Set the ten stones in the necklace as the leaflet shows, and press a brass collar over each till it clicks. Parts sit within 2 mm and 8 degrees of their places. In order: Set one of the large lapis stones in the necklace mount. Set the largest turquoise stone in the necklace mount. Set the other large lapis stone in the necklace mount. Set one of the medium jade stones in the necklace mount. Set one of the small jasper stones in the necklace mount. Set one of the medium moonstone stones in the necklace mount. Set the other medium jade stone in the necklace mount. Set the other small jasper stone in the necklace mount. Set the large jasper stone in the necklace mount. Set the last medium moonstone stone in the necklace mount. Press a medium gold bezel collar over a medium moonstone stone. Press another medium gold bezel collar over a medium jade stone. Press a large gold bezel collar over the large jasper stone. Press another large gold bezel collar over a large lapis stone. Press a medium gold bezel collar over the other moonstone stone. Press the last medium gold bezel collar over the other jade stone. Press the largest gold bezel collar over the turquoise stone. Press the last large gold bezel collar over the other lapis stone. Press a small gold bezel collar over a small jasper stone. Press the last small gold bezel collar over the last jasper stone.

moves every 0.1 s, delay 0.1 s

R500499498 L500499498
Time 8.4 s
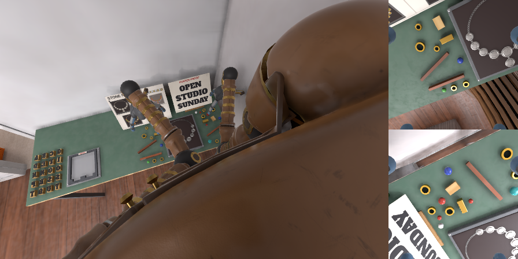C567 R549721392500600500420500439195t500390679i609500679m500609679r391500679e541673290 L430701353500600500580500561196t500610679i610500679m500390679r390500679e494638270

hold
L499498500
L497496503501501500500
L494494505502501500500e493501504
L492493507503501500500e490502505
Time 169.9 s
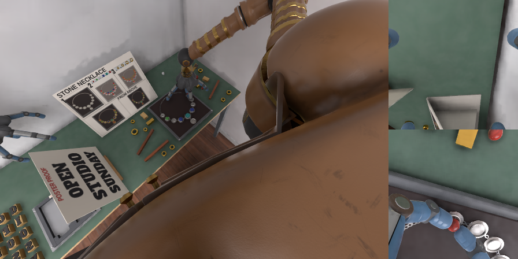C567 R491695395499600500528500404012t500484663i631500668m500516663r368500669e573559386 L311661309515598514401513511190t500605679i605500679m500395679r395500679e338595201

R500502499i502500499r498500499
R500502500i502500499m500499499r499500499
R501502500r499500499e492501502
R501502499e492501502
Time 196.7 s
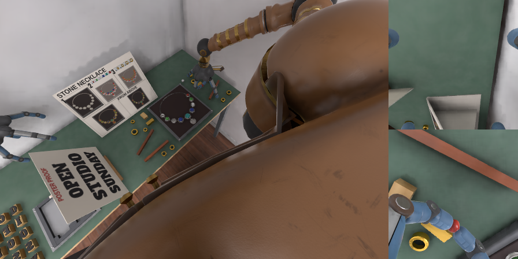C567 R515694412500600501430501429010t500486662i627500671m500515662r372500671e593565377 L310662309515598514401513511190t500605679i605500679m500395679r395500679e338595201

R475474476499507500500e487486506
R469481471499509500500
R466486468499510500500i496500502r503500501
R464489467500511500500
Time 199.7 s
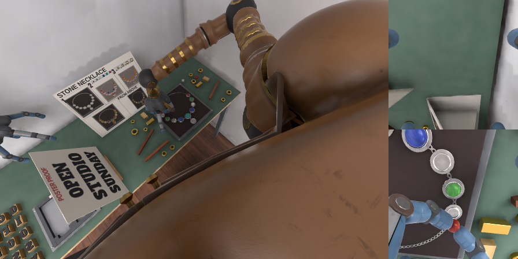C567 R453690357500600499401500487010t500485662i615500677m500515662r385500677e543578389 L311662309515598514402513511190t500605679i605500679m500395679r395500679e338595201

R502505500m501495497
R501506500t500502499i502500499m500496498r498500499
R501506500i505500498m500497498r495500498
R501505500t500502499i507500497m500497498r493500496
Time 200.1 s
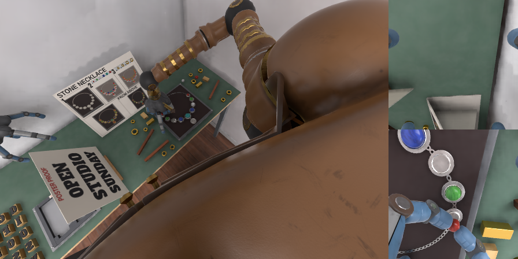C567 R453693357500600499401500487011t500485662i615500677m500515662r385500677e543580389 L311662309515598514402513511190t500605679i605500679m500395679r395500679e338595201

R501504500i508500496r492500496
R502503499i508500496m500497498r492500496
R502502499i507500496r493500496
Rt500502499i506500497r495500497
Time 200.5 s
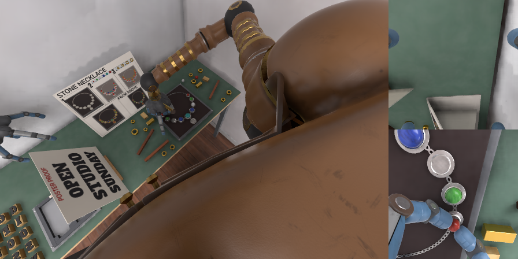C567 R453695357500600499401500487011t500485663i626500672m500515662r374500672e543581389 L311662309515598514402513511190t500605679i605500679m500395679r395500679e338595201

R501500500500501500500m500498499r496500497
R501500500i503500498r496500498
Ri502500499
Ri502500498r498500499
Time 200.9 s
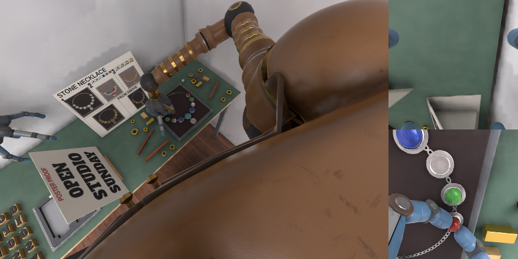C567 R453695357500600499401500487011t500485663i631500669m500516663r369500669e543581389 L311662309515598514402513511190t500605679i605500679m500395679r395500679e338595201

R501500500i502500499r499500499
R501501500t500501499i502500499r498500499
R501502500i502500499r498500498
R501503500i502500499r498500499
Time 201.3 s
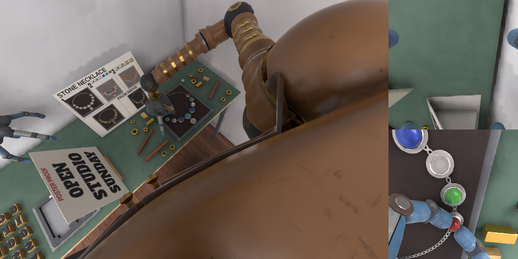C567 R453696357500600499401500487012t500484663i634500667m500516663r366500667e543582389 L311662309515598514402513511190t500605679i605500679m500395679r395500679e338595201

R501502500m500498499
R501503500m500499499
Rt500501500i499500501m500499500r501500501
Rt500499501m500501501r502500501
Rt500498501m500502501
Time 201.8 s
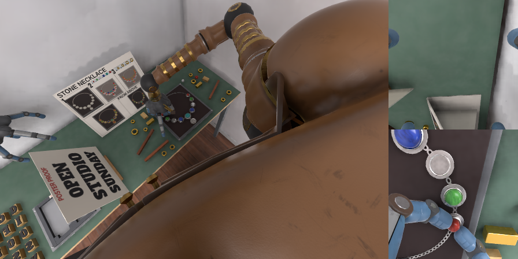C567 R452696357500600499401500487012t500484662i635500667m500516662r365500667e542582389 L311662309515598514401513511190t500605679i605500679m500395679r395500679e338595202

Rt500497501i500500499m500503501
Rt500497500i499500500m500504501
Rm500505502
Ri500500499m500506503
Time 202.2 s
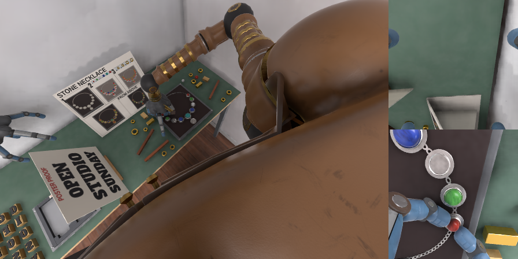C567 R453697357500600500401500487016t500481663i630500670m500516661r366500667e543582389 L311662309515598514402513511190t500605679i605500679m500395679r395500679e338595202

Ri500500499m500503502
Ri500500499
Rm500499500
Ri505500497
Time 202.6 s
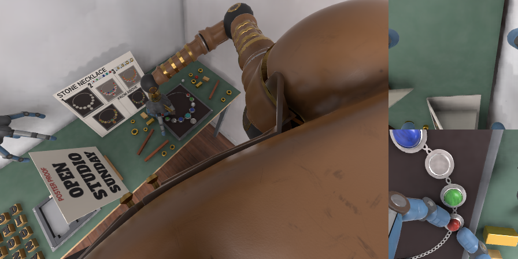C567 R453697357500600500401500487021t500480663i624500674m500520663r366500667e542583389 L311662309515598514402513511190t500605679i605500679m500395679r395500679e338595202

Ri508500495
R501498500t500497500i516500489m500502500r500500499
R501491500t500494500i511500492m500506499r495500496
R502483500t500495500r491500493
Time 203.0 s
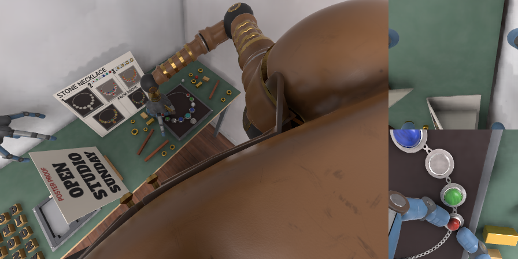C567 R452697357500600500401500487021t500479663i630500670m500520663r366500667e542582389 L311662309515598514402513511190t500605679i605500679m500395679r395500679e338595201

R506476506500499500500i506500495e505481503
R511472513500498500500i509500492m500501501r493500495
R518475526500498500500
R526483536500497500500r498500498
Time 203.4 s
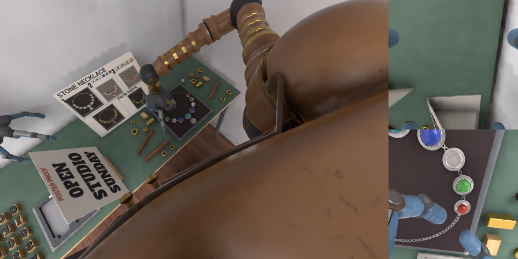C567 R456685362500600500401500485031t500475663i642500661m500526663r355500659e547574390 L311661309515598514402514511190t500605679i605500679m500395679r395500679e338595202

R530490542500496500500e533483498
R531495544500496500500i501500499e528485497
R530496544500496500500
R530496544500496499500
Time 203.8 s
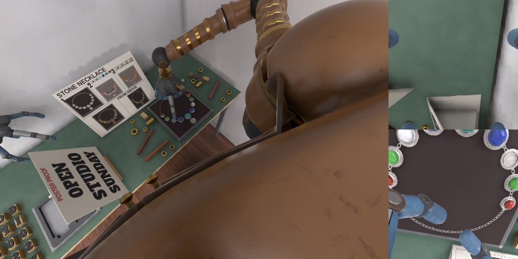C567 R467681378500600500402500480031t500474663i645500658m500525663r355500658e561566389 L311661309515598514401513511190t500605679i605500679m500395679r395500679e338595201

R530495544500496499500e522493495
R530495543500496500500e519493495
R530498543501496500500e518495495
R530502543501495500500e516502495
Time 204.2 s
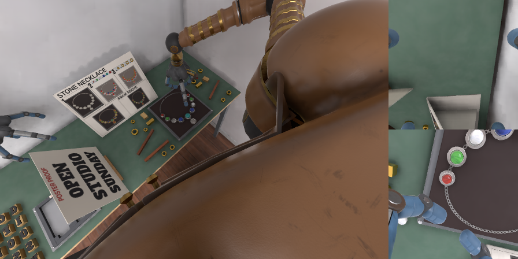C567 R480680398500600499404500474031t500474663i645500658m500525663r354500658e573563386 L311662309515598514401513511190t500605679i605500679m500395679r395500679e338595201

R529506543501495500500e512506496
R529511542501496500500e508509497
R528515541500497500500e504514498
R527517541501497500500e501514499
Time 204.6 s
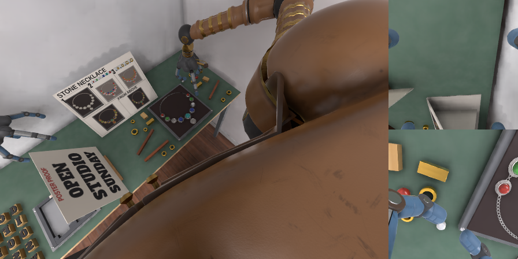C567 R493683417500600499406500466031t500474663i645500658m500525663r354500658e580565383 L311662309515598514401513511190t500605679i605500679m500395679r395500679e338595201

R524519537501497500500
R521518531
R515513522501499500500
R509509512
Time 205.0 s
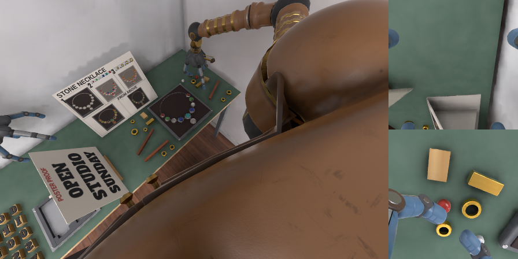C567 R505692435500600498407499462031t500474663i646500658m500525663r354500658e581572382 L311661309515598514401513511190t500605679i605500679m500395679r395500679e338595201

R504504505
hold
hold
hold
